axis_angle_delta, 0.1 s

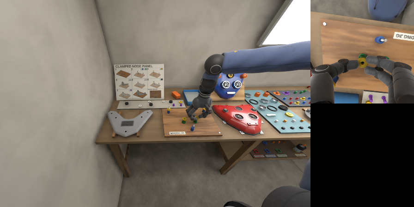R 589 -376 61, 0 0 -100, 8 100 0, 15, tips 0 -20 158, 15 18 160, -15 17 160. Base. Camera 139 -22 600, 76 -13 -64, -17 -99 0

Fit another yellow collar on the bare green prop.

position: 0.0 0.0 -0.6; gripper: 0.1; thumb: 0.0 0.5 -0.3; index: 0.0 -0.5 -0.2; middle: 0.0 -0.4 -0.2
base: 0.0 0.0 0.0
